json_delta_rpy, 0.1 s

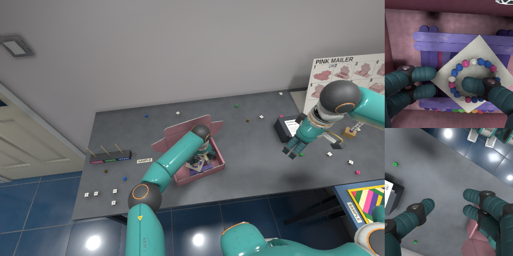R 329 -287 296, 1 0 -100, -33 95 0, 36, tips 0 -27 146, 12 26 146, -12 26 146. L 517 -32 21, -1 0 -100, 0 100 0, 28, tips 0 23 129, 12 -22 130, -12 -22 130. Base. Camera 166 102 848, 54 -16 -83, -35 -93 -5

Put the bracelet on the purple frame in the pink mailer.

{"left": {"grip": 0.23, "thumb": {"thumb_x": 0.0, "thumb_y": -2.0, "thumb_z": -0.7}, "index": {"index_x": 0.0, "index_y": -1.4, "index_z": 0.2}}}
